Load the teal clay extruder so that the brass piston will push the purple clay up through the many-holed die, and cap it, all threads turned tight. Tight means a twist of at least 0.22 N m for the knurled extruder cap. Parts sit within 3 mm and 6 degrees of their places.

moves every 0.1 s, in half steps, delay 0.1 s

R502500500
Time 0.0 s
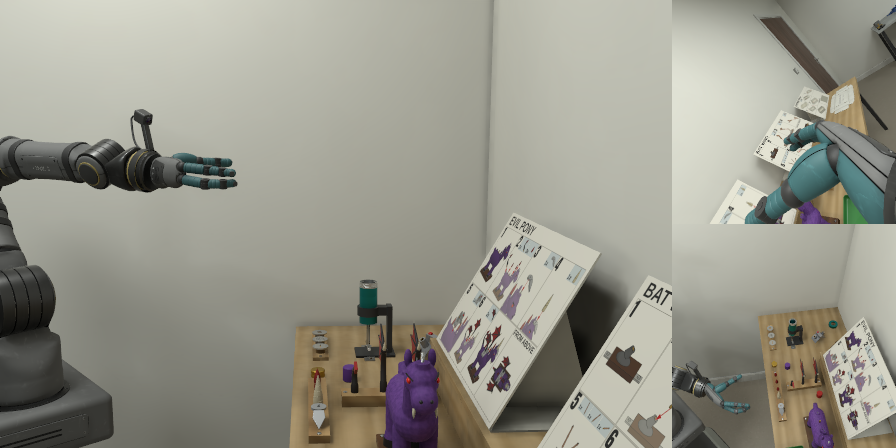C509 R459521508598501519518514403081t513490603i518589604m503590605e338528559

Rm500499500
Ri498500500m500484499
Ri496500500m500463488
Ri496500500m501452468
Ri497500500m502463463
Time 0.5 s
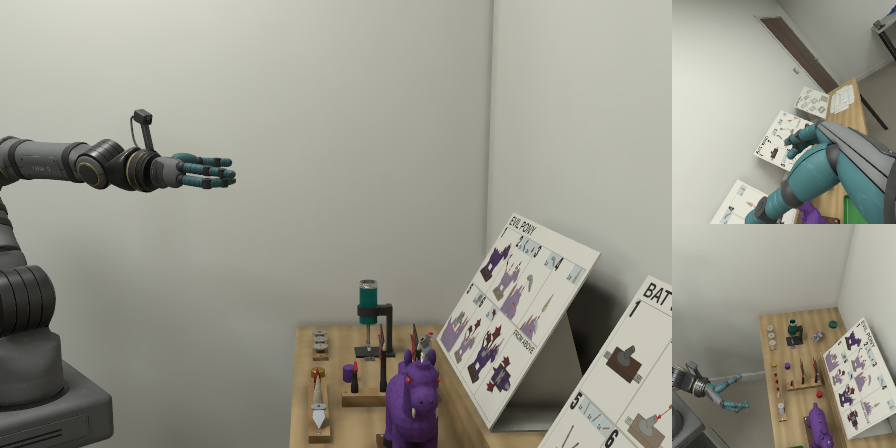C509 R459521508598501519518514403074t513490603i515589604m503563600e338528559

Rm502483472
hold
Rm500498494
Rm500500496
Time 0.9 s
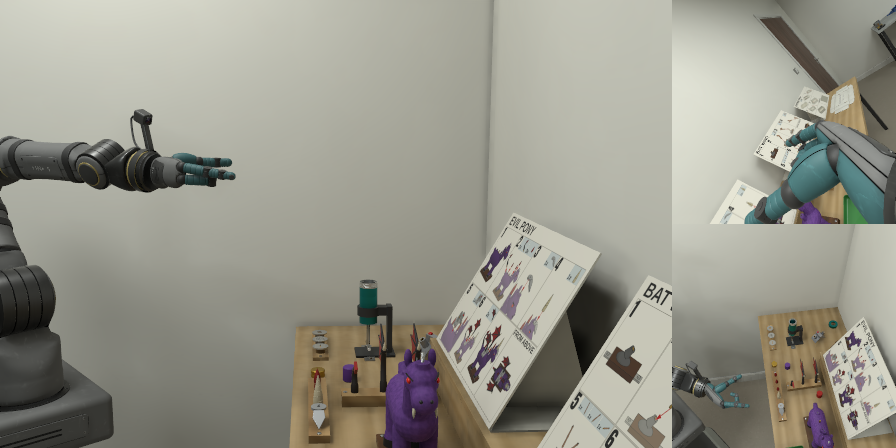C509 R459521508598501519518514403061t513490603i513589604m505537566e338528559

R506502499
R516508496498500500500
R533522492496502502500m500500499
R552540484492504503500e538458461
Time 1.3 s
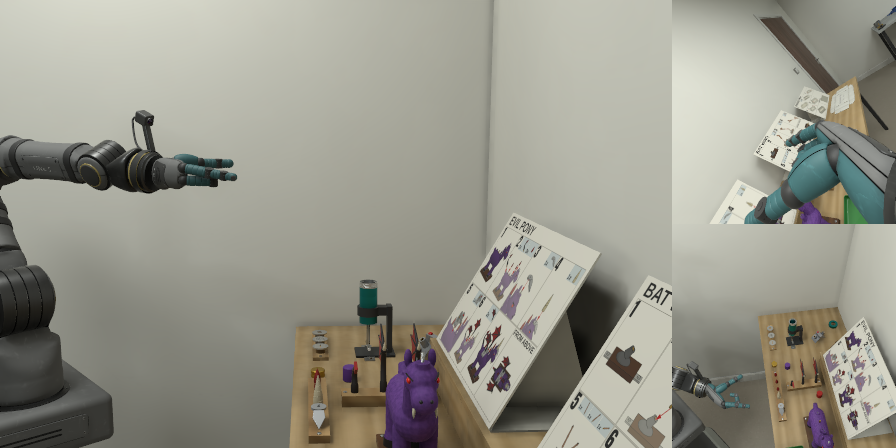C509 R460522507598501519518513403061t513489603i513589604m505537563e338527559

R566564476491508507500e554444443
R571588467488514514500e568438427
R566610464488522520500e579440422
R554626465487526528500e585450423
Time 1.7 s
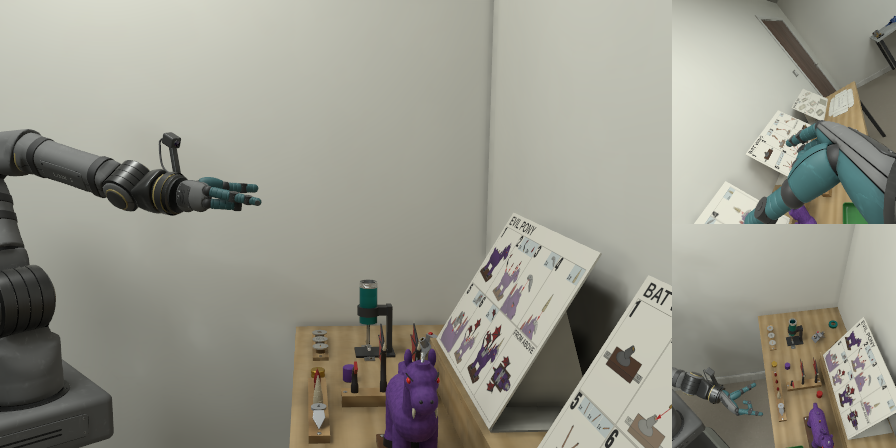C509 R470533503599506514513509401061t513489603i513589604m505537562e346519551

R539628469488526532500e582462432
R521612475490522531500e570476445
R510582485493516525500
R503548494
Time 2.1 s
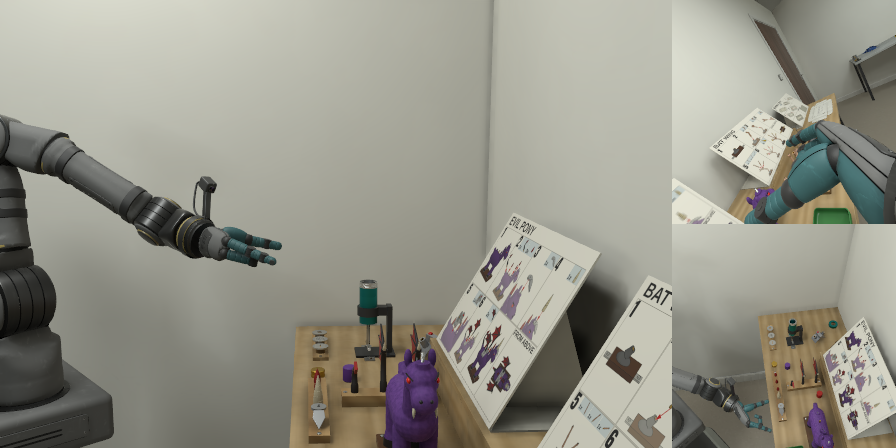C509 R476553498597523499498503400061t513489603i513589604m505537562e359512539

hold
R502506500500502502500
hold
R502500500
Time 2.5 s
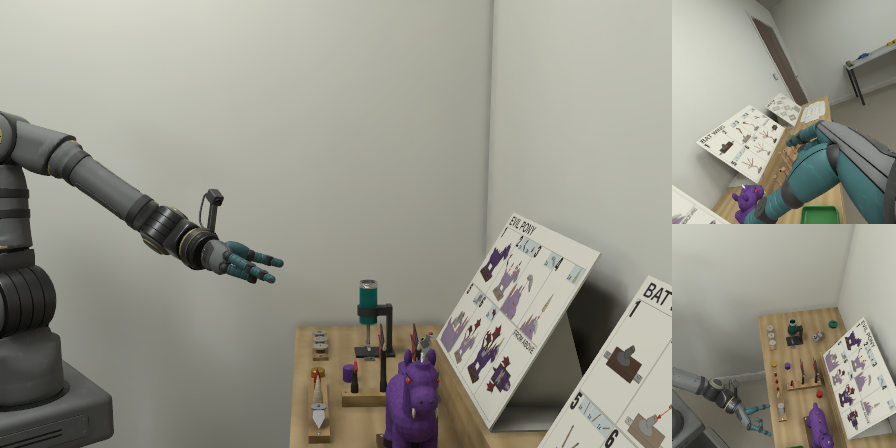C509 R476557497596527496495502400061t513489603i513589604m505537562e363511537

hold
R502498500
R502488500e500488500
R502472500e500472500
R500454500e498456500
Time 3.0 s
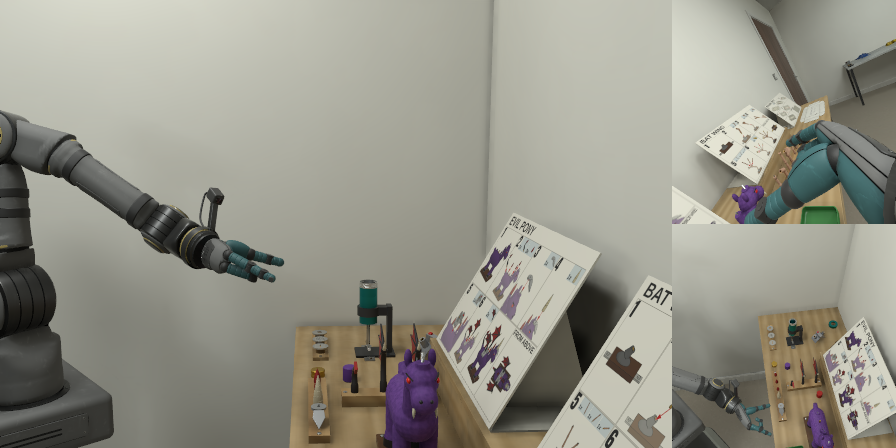C509 R476556497596527496495502400061t513489603i513589604m505537562e363511537

R500438500e494448503
R502436500e494446503
R502440502e498446502
R502444502e500446500
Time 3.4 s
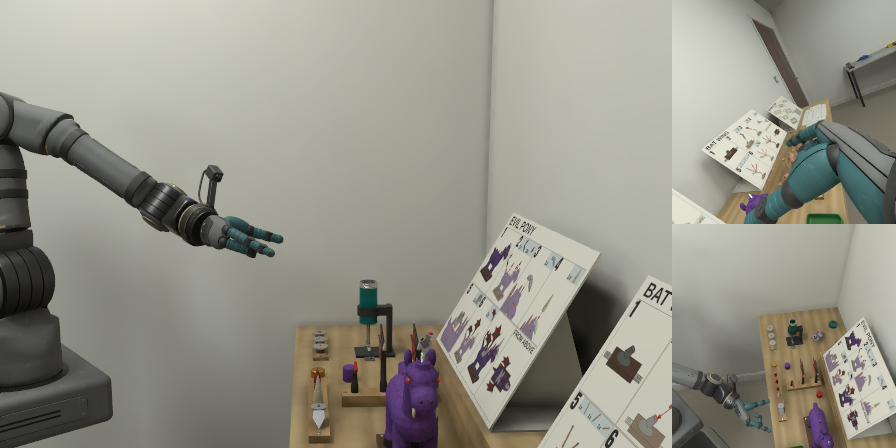C509 R476547497596527496495502400061t513489603i513589604m505537562e362503537

R502444502e500446500
R502446500e500446500
R502446500e500446500
R502450500e502446498
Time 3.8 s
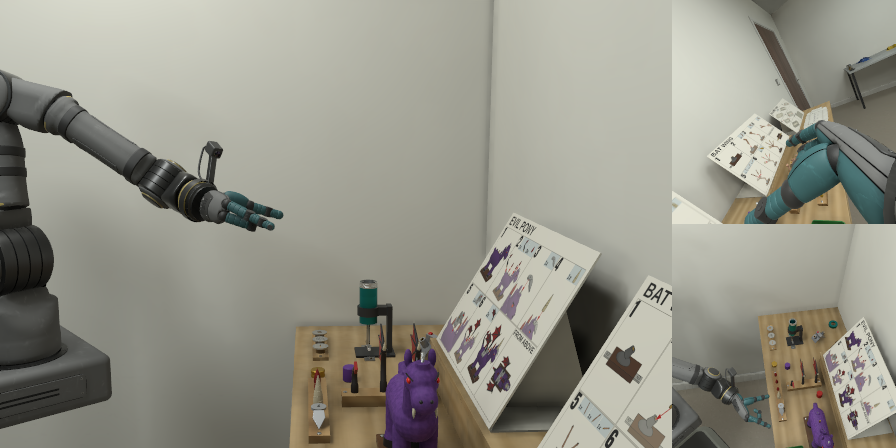C509 R476538497596527496495502400061t513489603i513589604m505537562e362494537

R502460500e505446495
Re505462495
hold
hold
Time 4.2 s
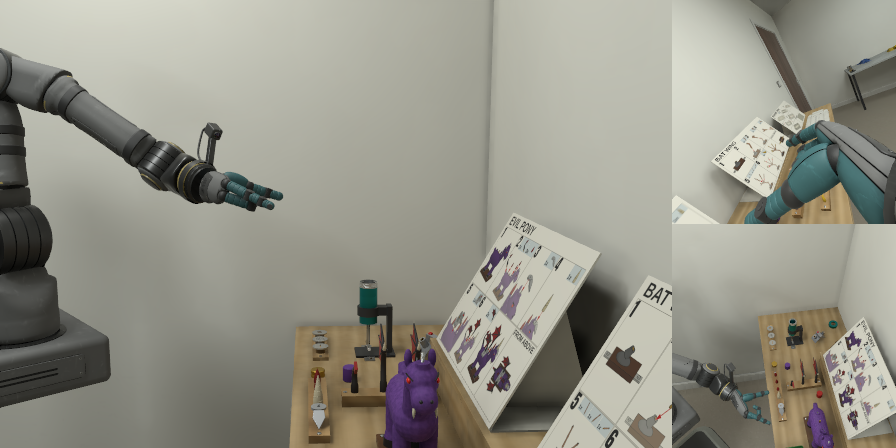C509 R476532497596527496495502400061t513489603i513589604m505537562e363486536

hold
hold
B505503500
B513508500
B523513500
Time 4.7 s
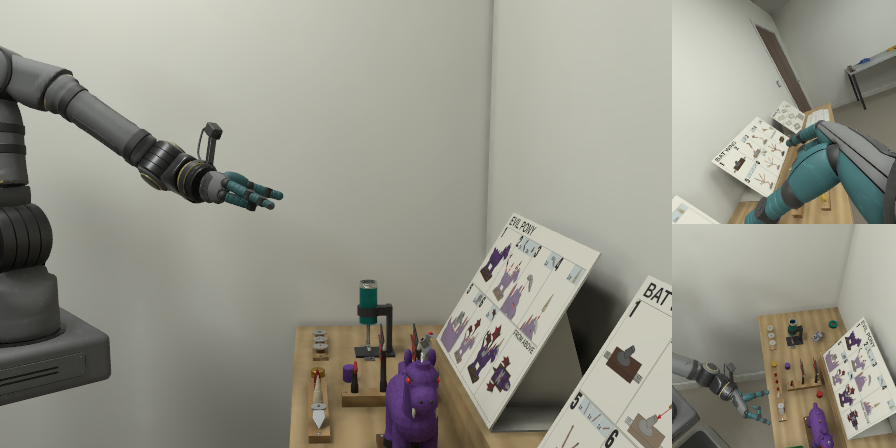C509 R476532497596527496495503400061t513489603i513589604m505537562e363485537

B533518500
B541523500
B548527500
B553529499
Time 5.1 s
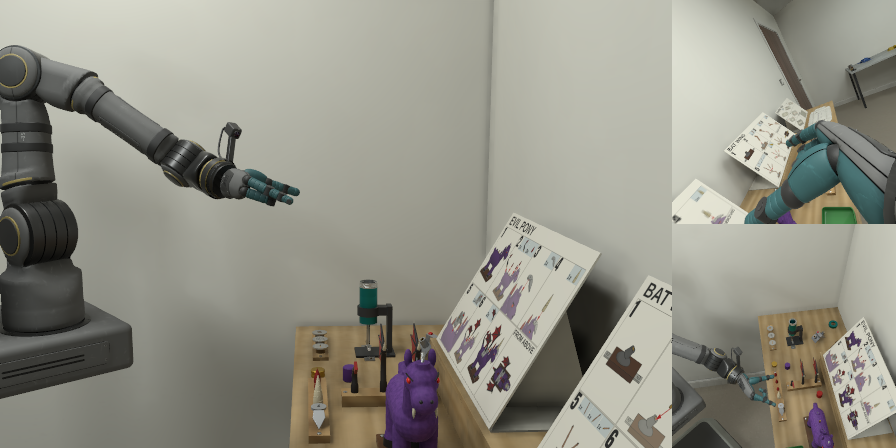C509 R482532514596527496495502400061t513489603i513589604m505537562e369485551

B557532499
B559533500
R500498502 B560534500
B559533500
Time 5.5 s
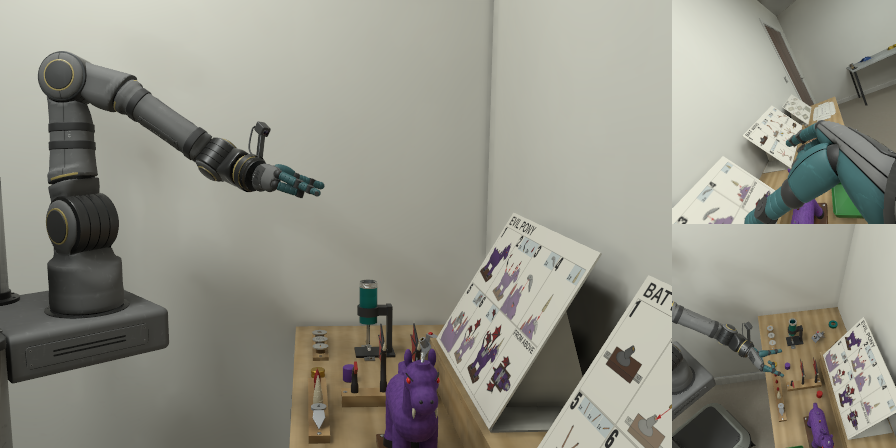C509 R492531540596527496495502400061t513489603i513589604m505537562e378485576

B556531500
B551528500
B545525499
B538521499
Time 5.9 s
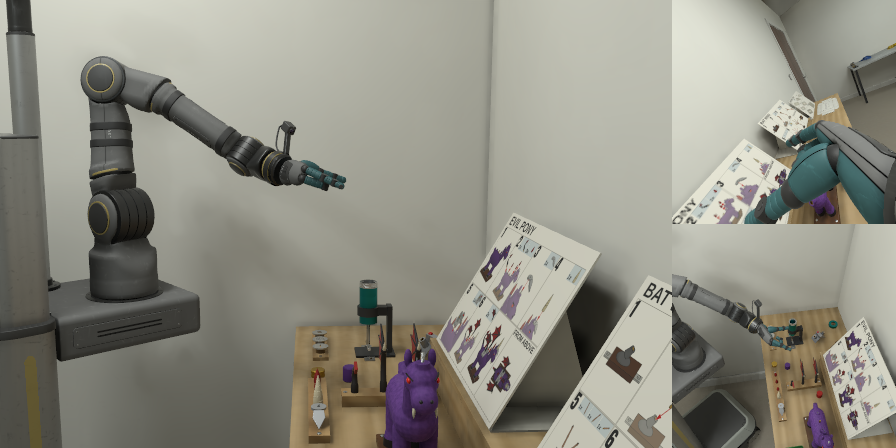C509 R502531564596527496495502400061t513489603i513589604m505537562e388485601

B529516500
B519511500
B510506500
hold
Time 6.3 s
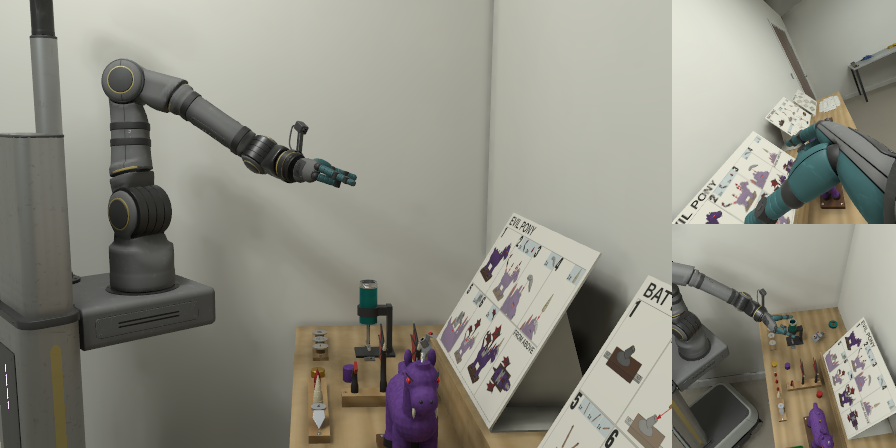C509 R506531576596527495495502400061t513489603i513589604m505537562e393485615

hold
hold
hold
R495526507500506504500t500501500i500499500
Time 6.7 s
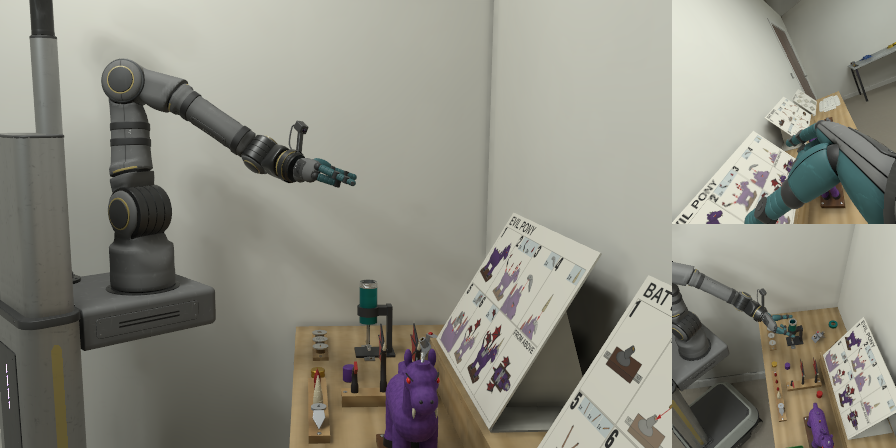C509 R506531576596527496495502400061t513489603i513589604m505537562e393485616

R489556511501512508500t500506501i500494501
R485592512502522514500t500511501i500489501
R483614508500528518500t500515501i500485501
R478630505502534520500t500513500i500488500
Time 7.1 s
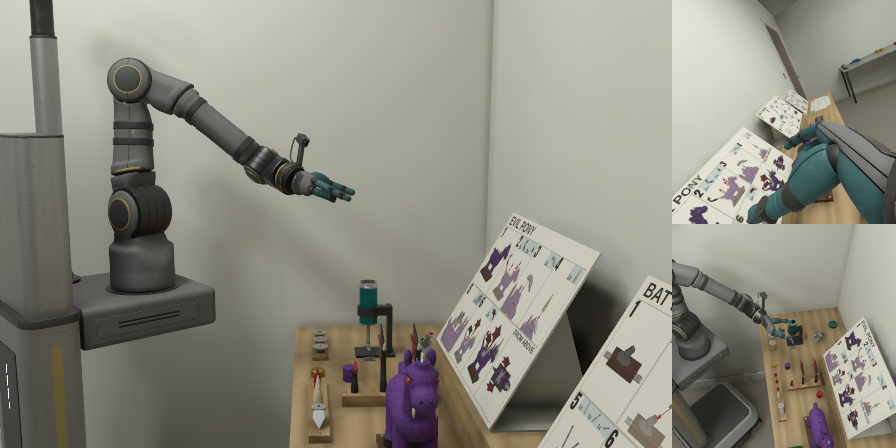C509 R504541577594531488487502401049t513497604i513580605m505537562e397485614

R475634507503536522500t500505501i500494501
R470632520505536522500t501518499i501482499m500500498
R466628534504532520500t500506500i500495500m500500499
R462622551506528517500t501517498i501486498m500500498e624552459
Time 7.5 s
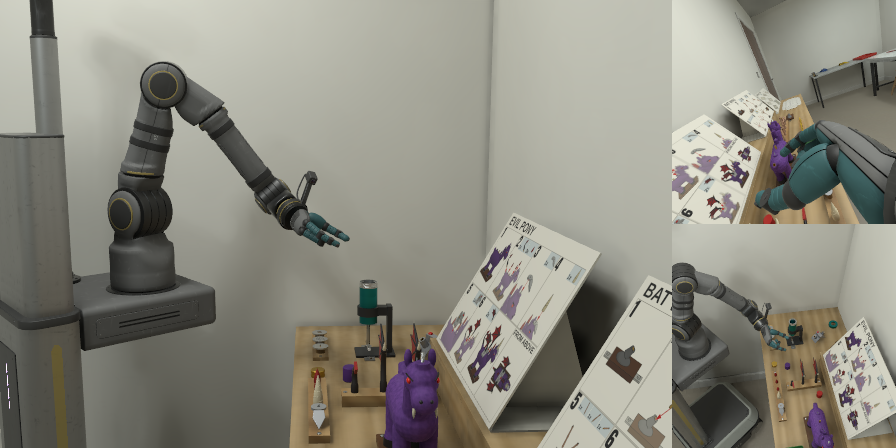C509 R499563578586542471467502405026t513512605i514564606m505537561e415486603

R457618564506526515500t499494500i499508500m500500501e622562473
R454612572506524513500e618572490
R453610576506522513500e612580507
R455610576506520513500e601586520
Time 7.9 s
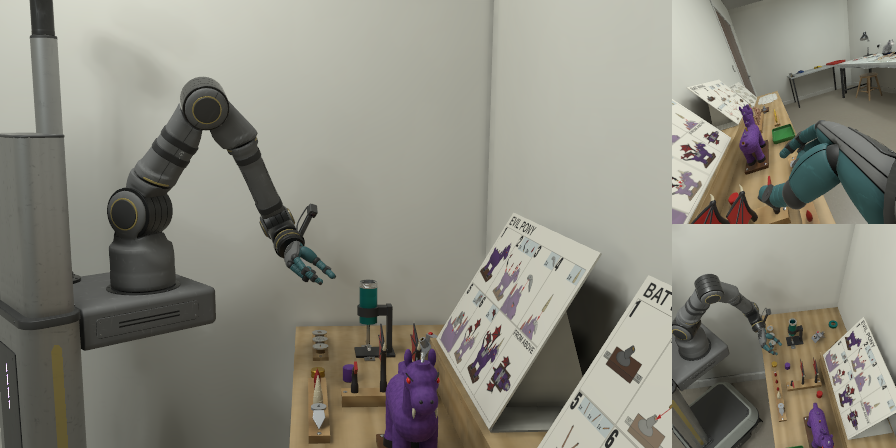C509 R492583588577550460454501411029t513511605i513568605m505537562e435496598

R455610576505520511500e594594531
R459612574505520511500e585602538
R462612571507520511500
R467608562507520511500
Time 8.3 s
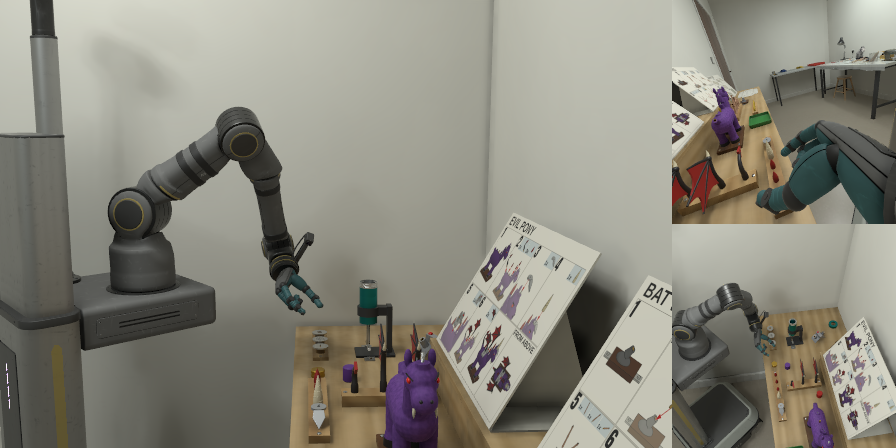C509 R485601601568556454444500417032t512509605i513570605m505537562e451511602

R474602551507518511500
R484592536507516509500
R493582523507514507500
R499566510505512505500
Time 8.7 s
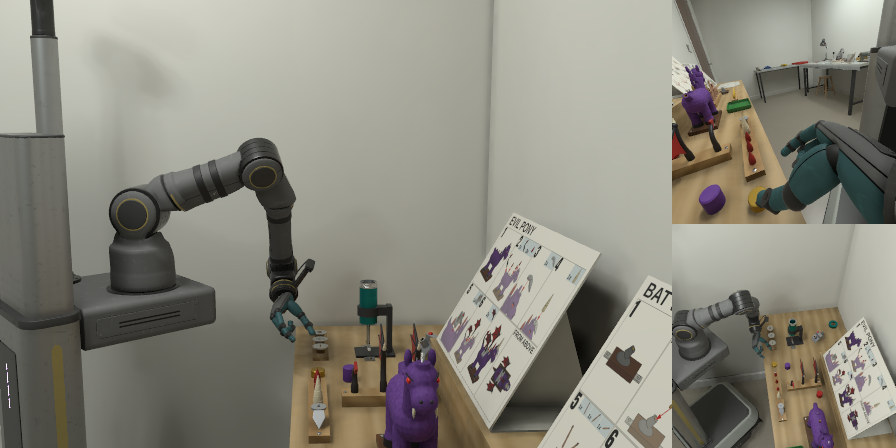C509 R480618608560562449435500424032t512509605i513570605m505537562e460526609

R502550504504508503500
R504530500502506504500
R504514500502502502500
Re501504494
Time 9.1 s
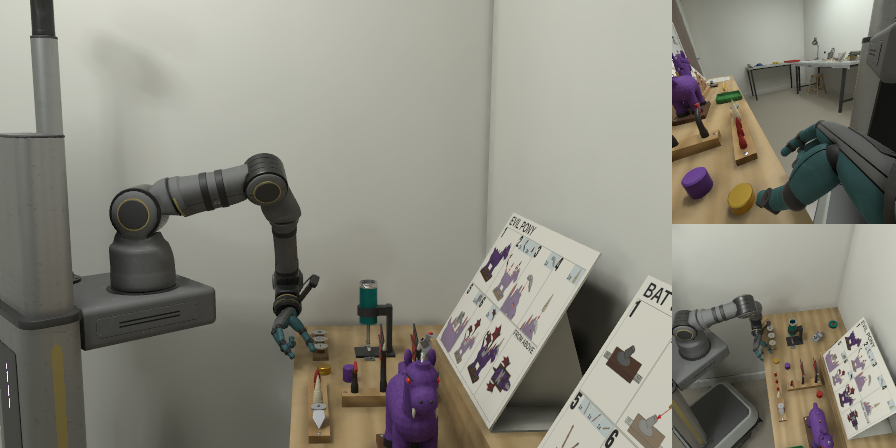C509 R481626609556564447431500427032t512509605i513570605m505537562e462534611

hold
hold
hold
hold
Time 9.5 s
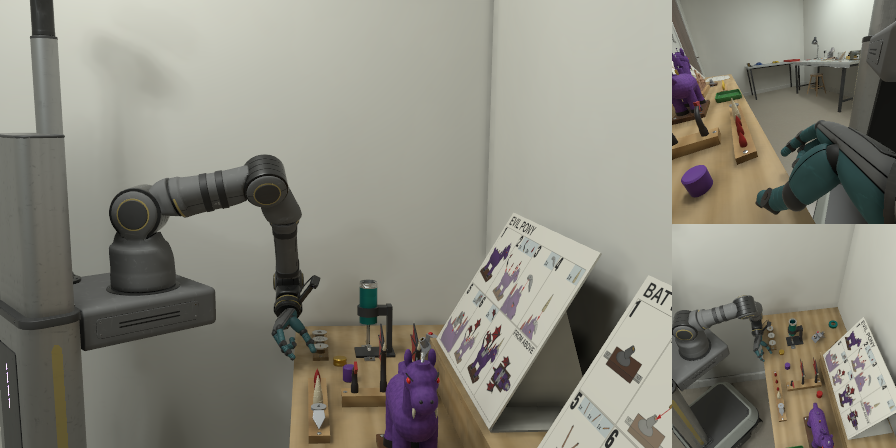C509 R481627609556564448431500427032t512509605i513570605m505537562e463535610

hold
R522504519
R547508541
R569514558
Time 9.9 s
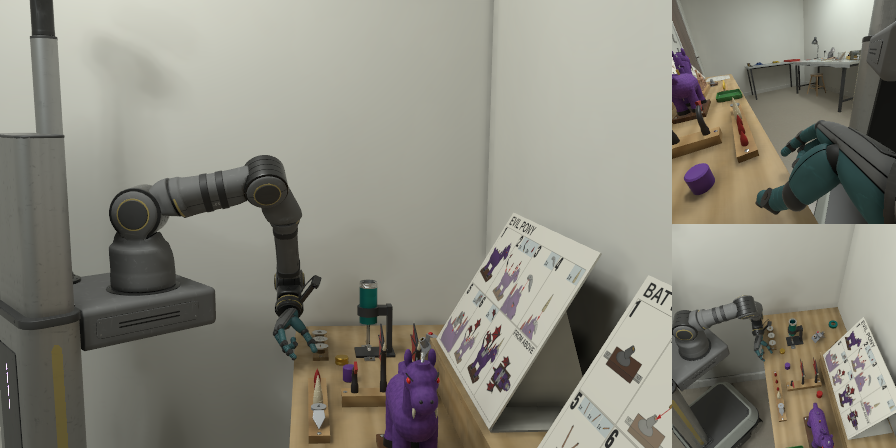C509 R482627611556564447431500427032t512509605i513570605m505537562e463535611

R578518561
R575522551
R569522536
R552522516
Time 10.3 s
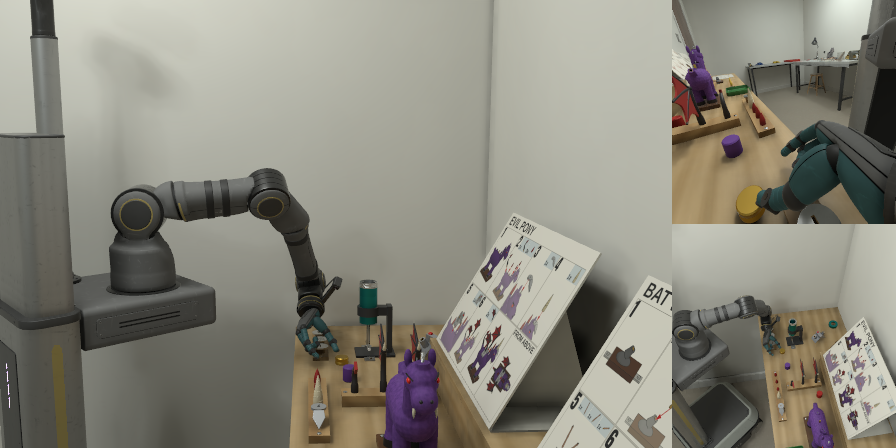C509 R494630620555564447431499428032t512509605i513570605m505537562e463543618

R538518501
R521512493
R511506495
hold
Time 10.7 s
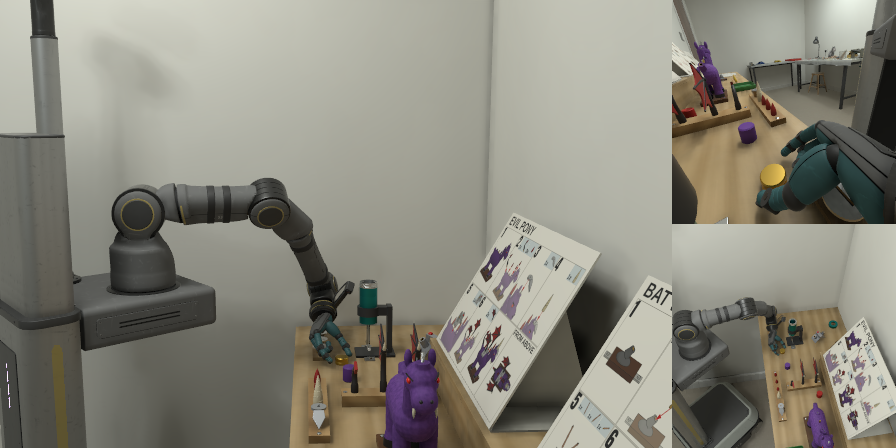C509 R501633620556564447431500427032t512509605i513570605m505537562e463548621

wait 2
Rt500503500i500497500
Rt500505500i500495500
Rt500506500i500495500
Ri500495500
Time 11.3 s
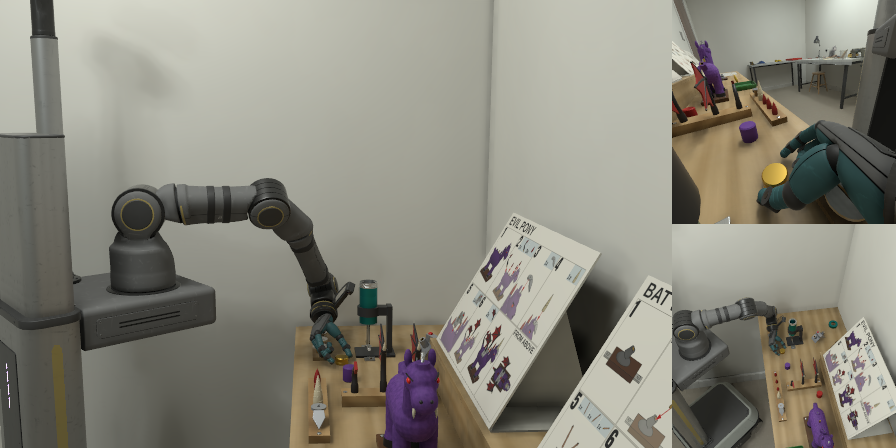C509 R501633620556564448432500427028t512511605i513567605m505537562e463548620

Rt500504500i500495500
Rt500504500i500495500
Rt500504500i500495500
Rt500505500i500495500
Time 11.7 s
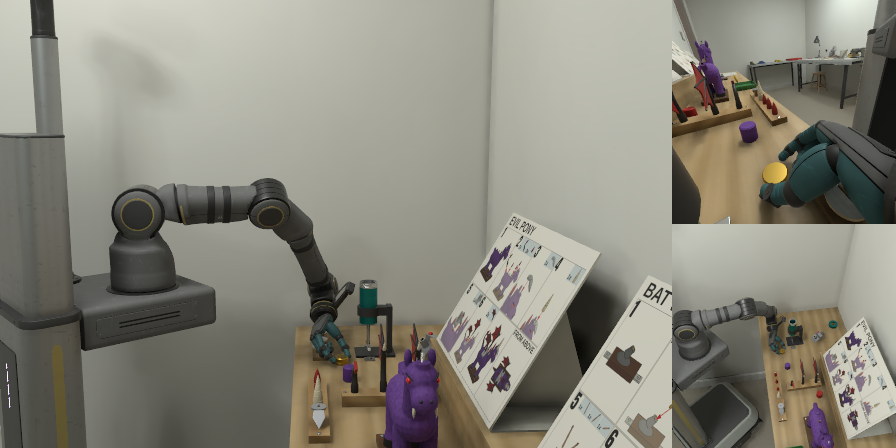C509 R501633620556564448432500427021t512516605i513561605m505537562e463548621

Rt500505500i500495500
Rt500506500i500495500
Rt500503499i500497499
Rt501508498i501493498m500500499
Rt501513496i502488496m500500497
Rt501515496i502486496
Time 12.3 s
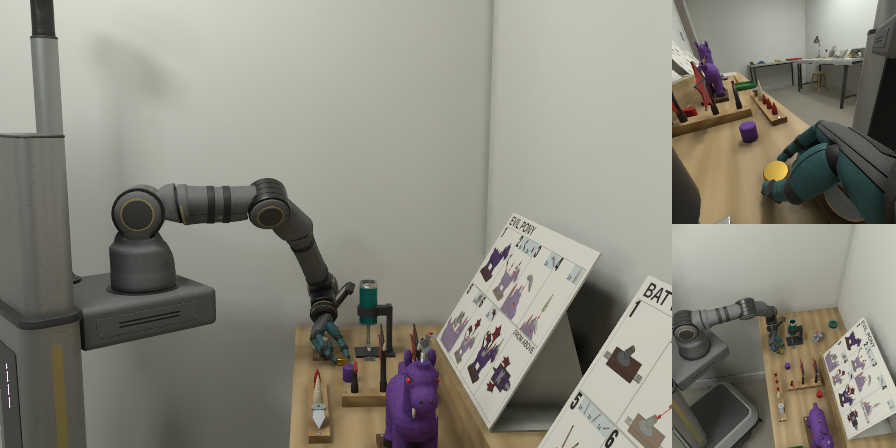C509 R501633620556564448432500427015t512519605i513557605m505537562e463548620

R500496500m500500497
R498480502500496500500m500500497
R499456506500490500500e500462486
R502424514500484500500m500500497e498438480
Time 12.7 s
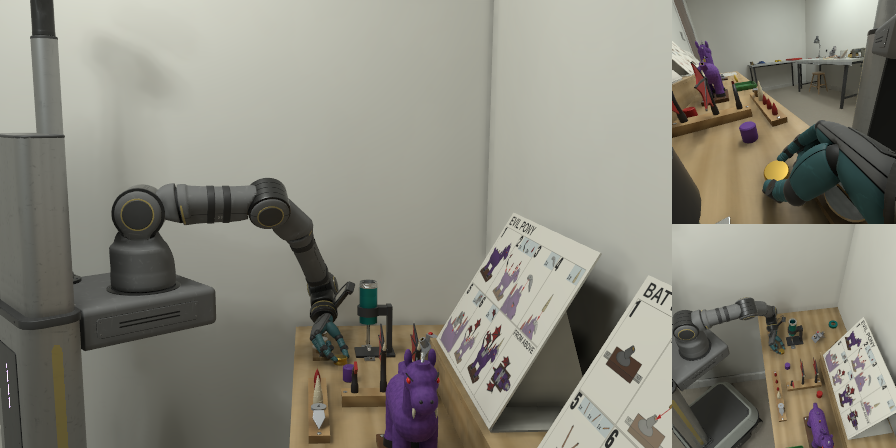C509 R501632620556564448432500427014t512520604i513557605m505537558e463547620

R505400524500478500500
R508384533500472500500
R509378541500470500500m500500498
R508378549500470500500
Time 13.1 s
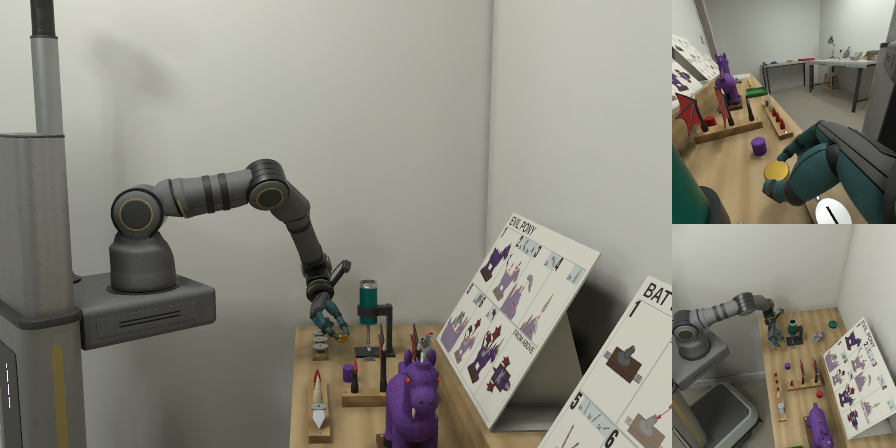C509 R502618624562565455441500420014t512520604i513557605m505537555e462536618

R504382554498472500500
R503390556498474500500t502513497m500501498
R502402552498476500500
R504418548500480500500
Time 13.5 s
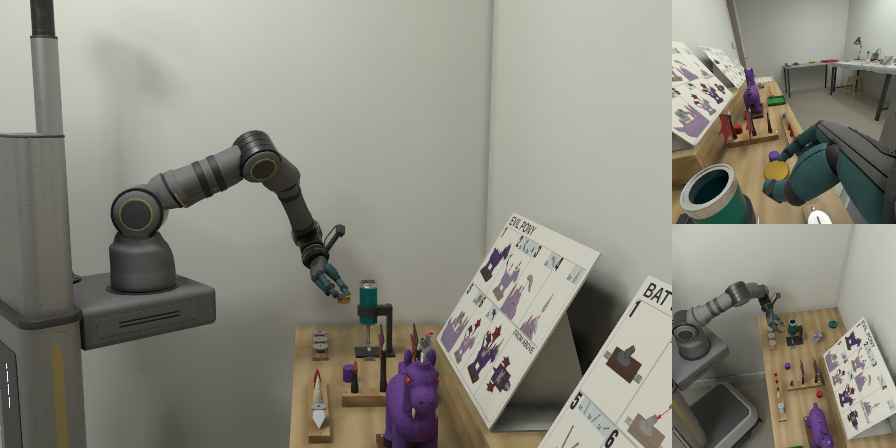C509 R503599633568564466455500411014t512520604i513557605m505537554e457521618

R509436539500482500500
R515460526500484500500e492486499
R522482513500488500500
R519496504500492500500
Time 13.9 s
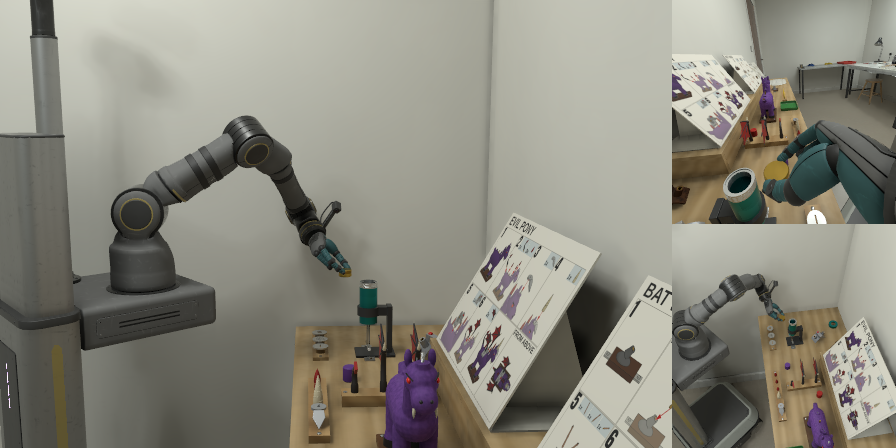C509 R504587640572565473465500406015t512520604i513557605m505538552e453515619

hold
hold
hold
hold
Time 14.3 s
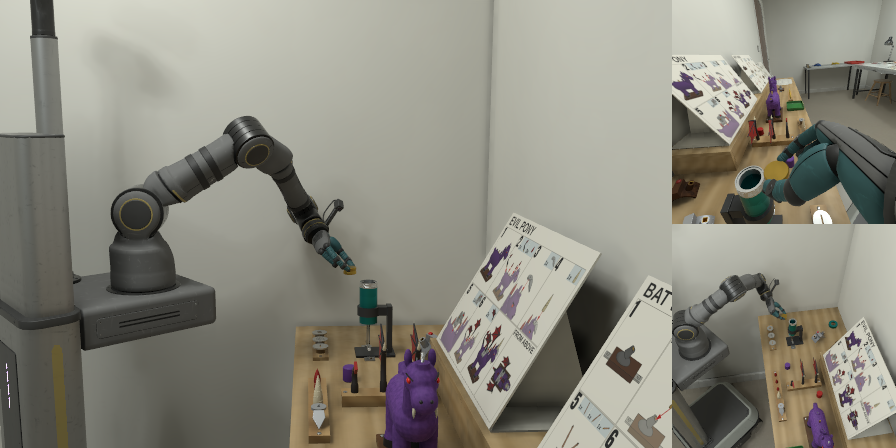C509 R506587641572565476468500405015t512520604i513557605m505538552e453515618

R521500493
R542502485
R558506481
R556508481
R541514487
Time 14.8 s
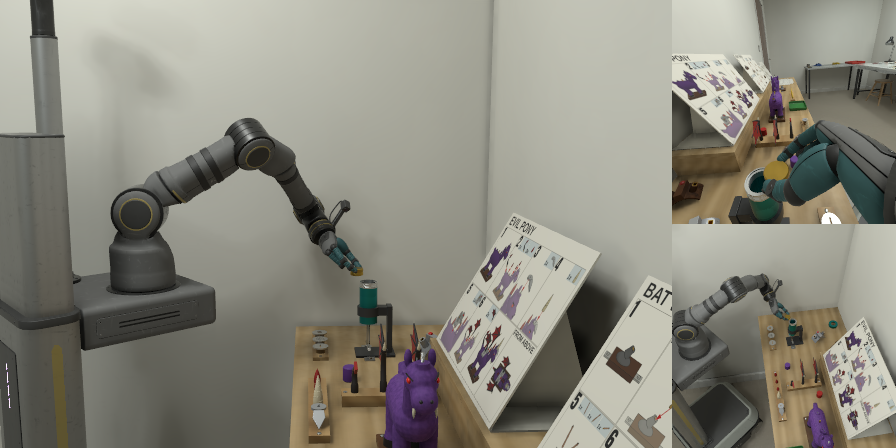C509 R512587639572565476468500405015t512520604i513557605m505538552e454517618

R523520491
R510520497
R504514498
R502508500
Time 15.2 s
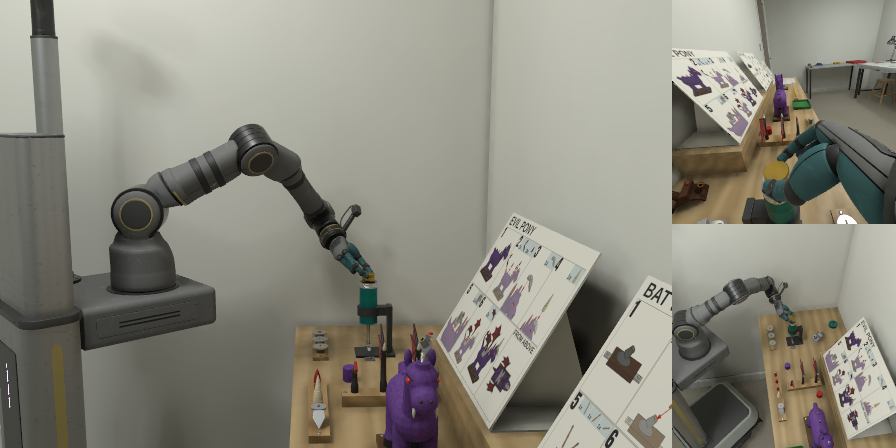C509 R517590637572565476468500405015t512520604i513557605m505538552e456520618

R500504502
R498504500
R498502498
R500504498
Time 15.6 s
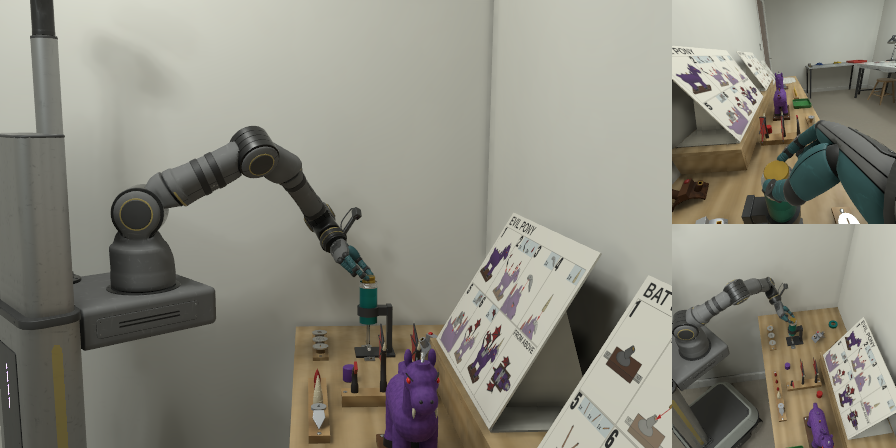C509 R517591637572565476468500405015t513520604i513557605m505538552e456521618

R504502500
R502502500
R500502502
hold
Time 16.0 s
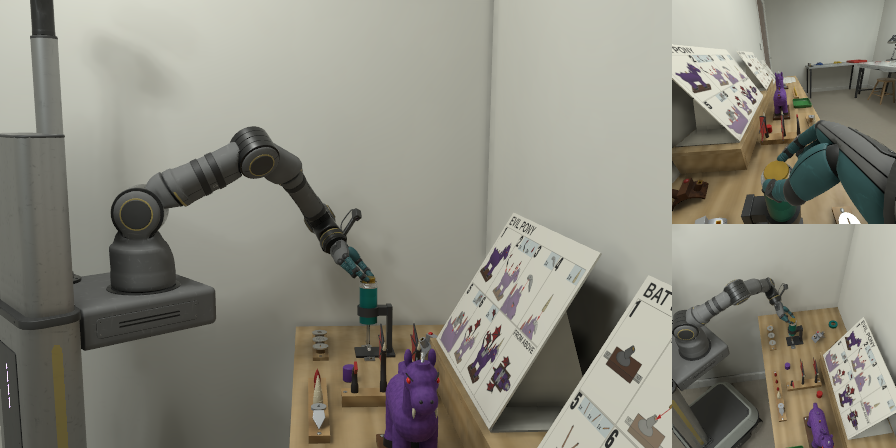C509 R517592637572565476468500405015t513520604i513557605m505538552e456521618

hold
R500500500
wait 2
Rt501507499i501493499
Rt500501500i499500500
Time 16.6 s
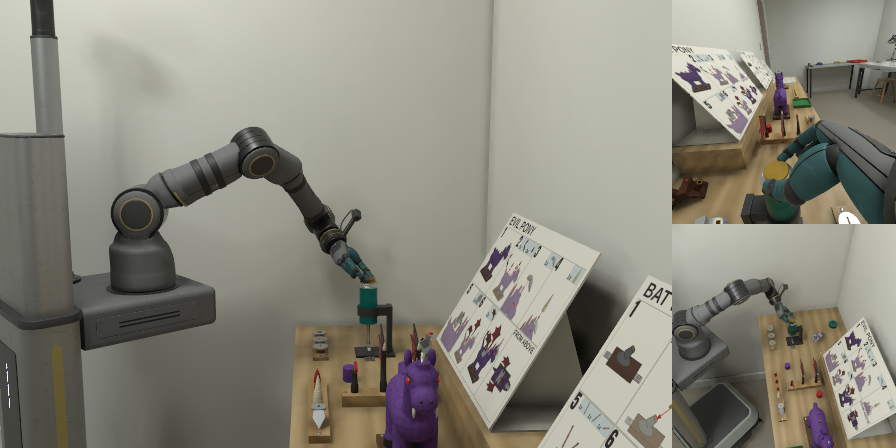C509 R517592637572565476468500405015t513520604i513557605m505538552e456521618

Rt500499500i500501500
Rt500498500i500502500
Rt500498500i500502500
Rt500497500i500503500
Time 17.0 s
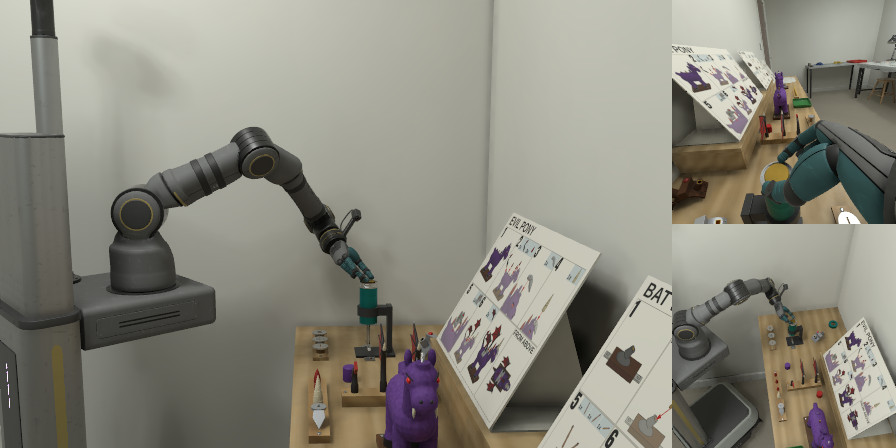C509 R517592637572565476468500405018t512518605i513559605m505538552e456521618

Rt500492500i500508500m500499504
Rt500491500i500510500m500500505
Rm500500506
Rm500500505
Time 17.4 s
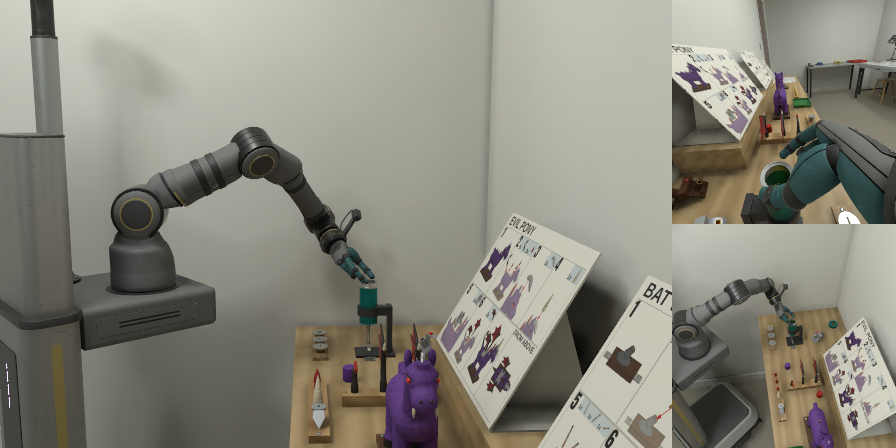C509 R517592637572565476468500405029t512511605i513567605m505537556e456521618

Rm500500504
Rm500499504
R500496498
R498486500
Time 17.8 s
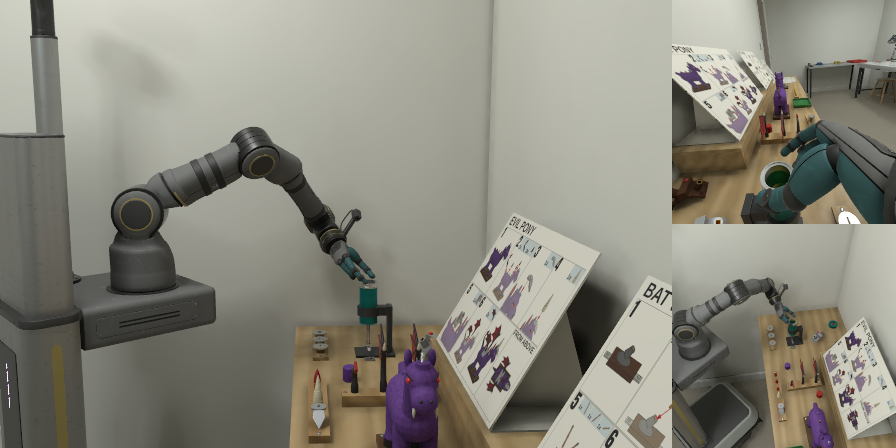C509 R517592637572565476468500405032t512508605i513570605m505537562e456521618

R486476504
R471468510
R457468513
R452474516
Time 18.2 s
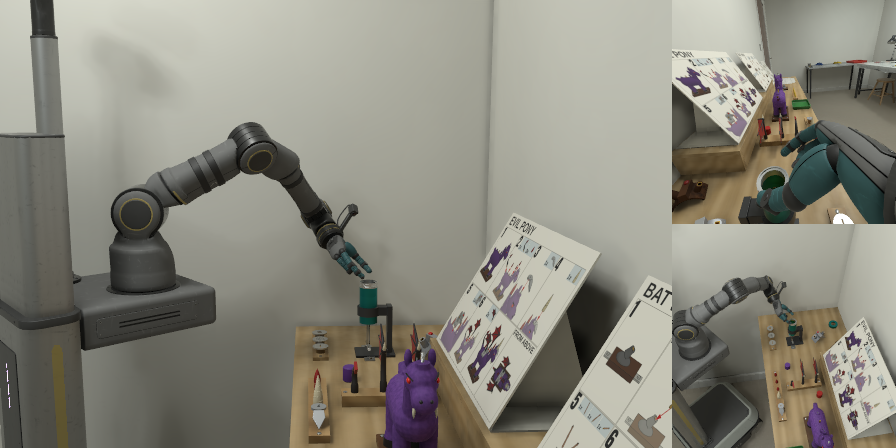C509 R514589638573565476469500405032t512508605i513570605m505536562e455519618

R457482513
hold
R488496503
hold
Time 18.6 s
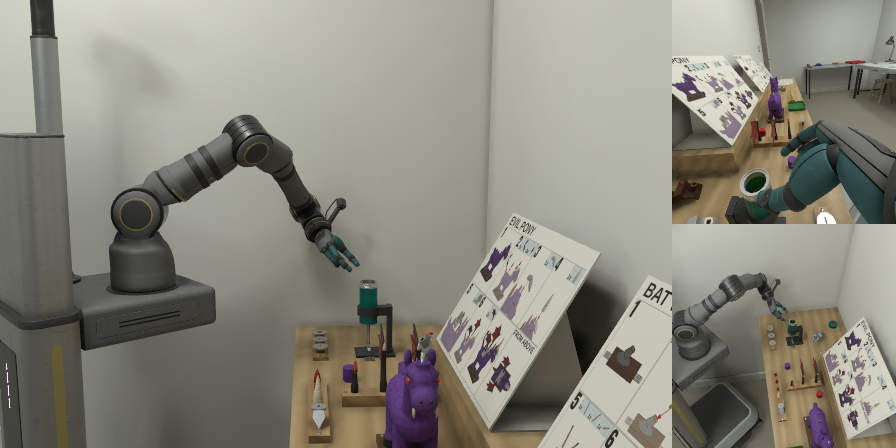C509 R508586640573564476469500405032t512508605i513570605m505536562e453515618

hold
hold
R488512483500504498500
R473528463500508496500e506504483
R463552440500512496500
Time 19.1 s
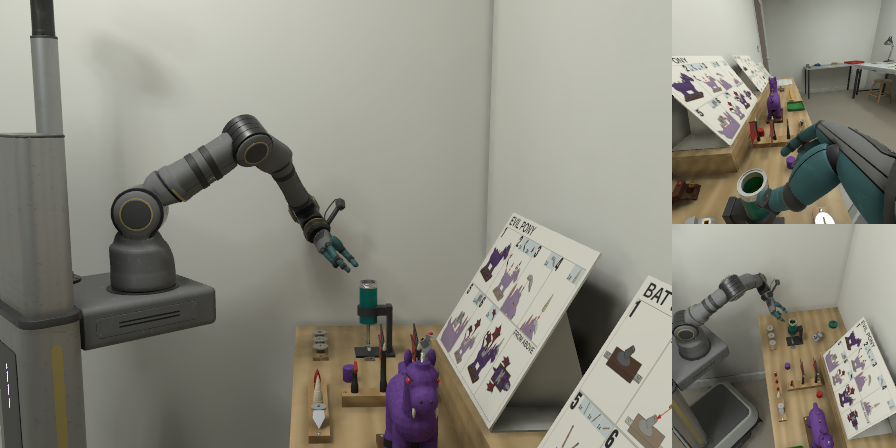C509 R507587639573564475468500405032t512508605i513570605m505536562e453515618

R459570424498516496500
R461582414498518496500
R463588410498520496500
R467590409498520496500
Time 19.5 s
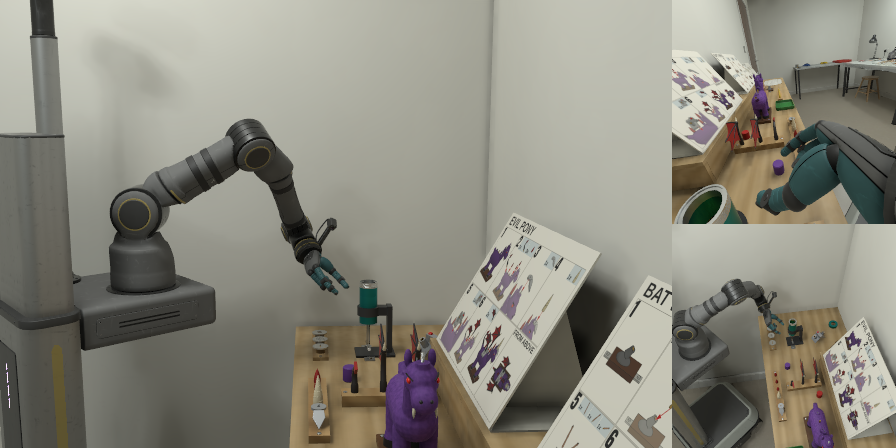C509 R500598627572562468460500409032t512508605i513570605m505536562e455517614

R467592413498520496500
R472586421498520496500e526552479
R479578428498518496500
R491568439498516496500
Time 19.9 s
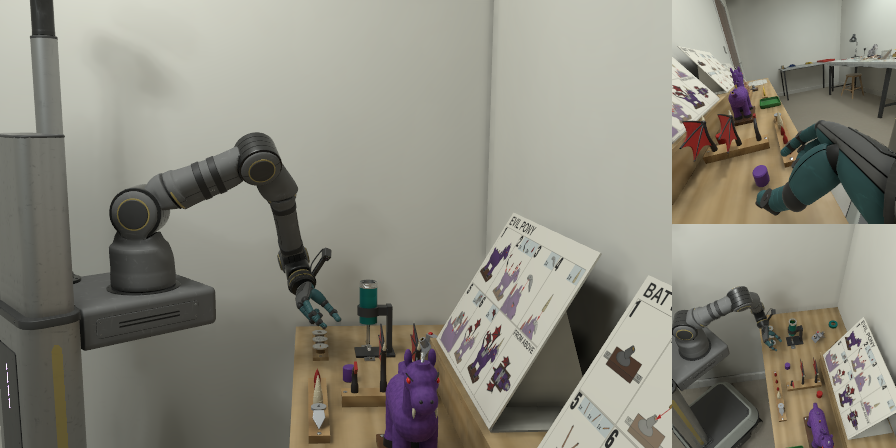C509 R495613612569559459450500414032t512508605i513570605m505536562e459524611

R500558448498514496500
R507546461500510498500
R513534472500508498500
R510520485
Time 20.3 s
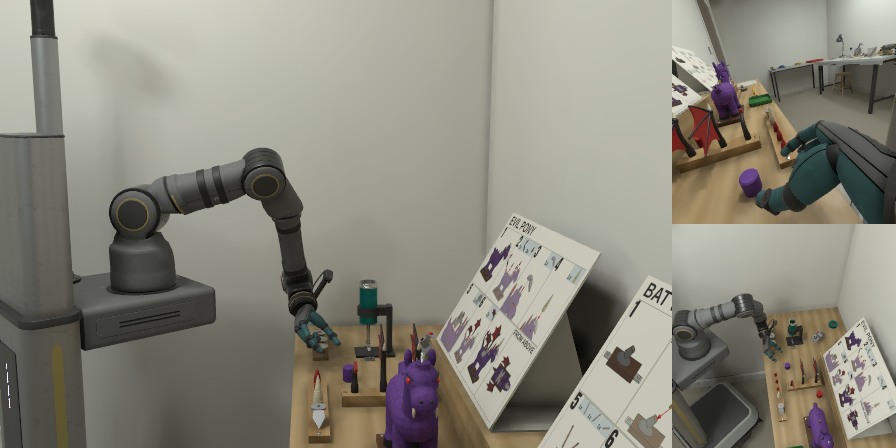C509 R495622604567558454443500418032t512508605i513570605m505536562e462531609

hold
hold
hold
R517512488
R533522476
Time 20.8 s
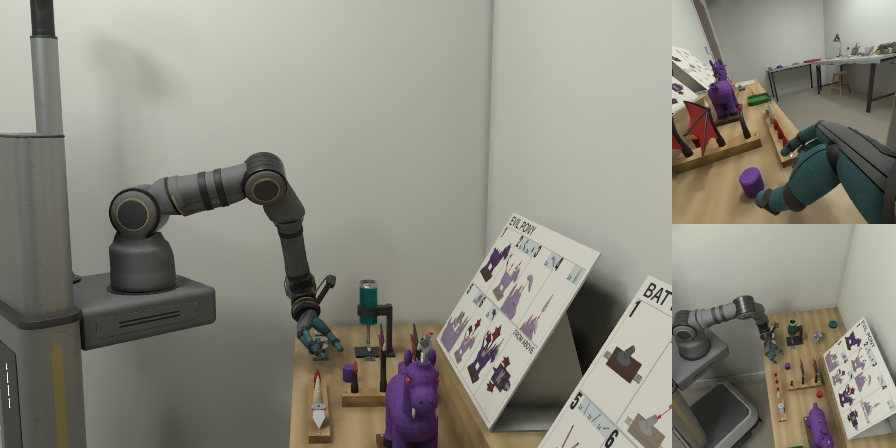C509 R496624603567557452442500419032t512508605i513570605m505536562e462534609

R545528468
R545526468
R535522474
R528516481
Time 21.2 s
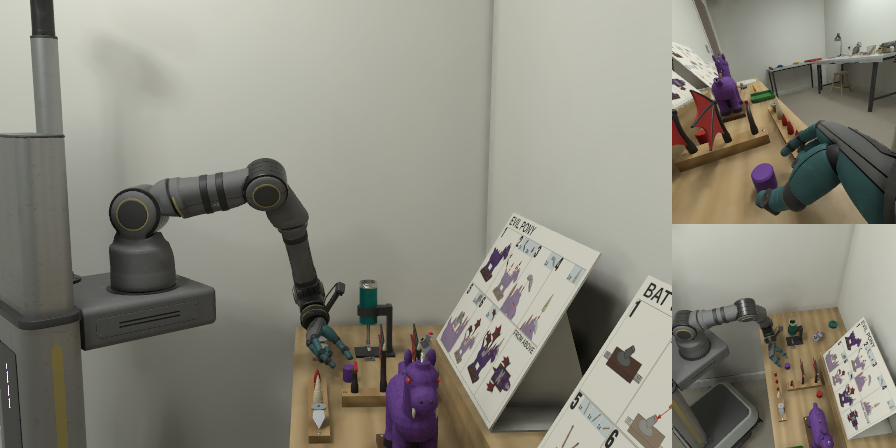C509 R502628598567557452442500419032t512508605i513570605m505536562e463537608

R517510488
hold
hold
hold
